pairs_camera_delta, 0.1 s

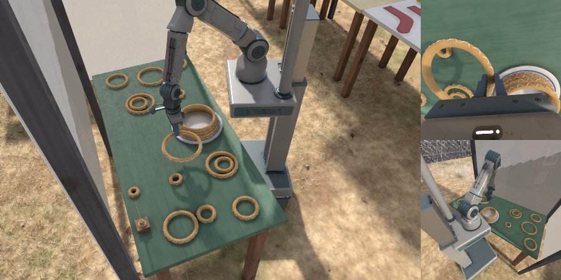R -157 -37 1501, 4 75 66, -37 -61 70, 16. Base. Camera 1207, 0 -66 -75

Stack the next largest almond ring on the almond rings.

position x=+14 y=-45 z=+31 rotation rx=+0.2 ry=+0.2 rz=-0.2 grip=-4
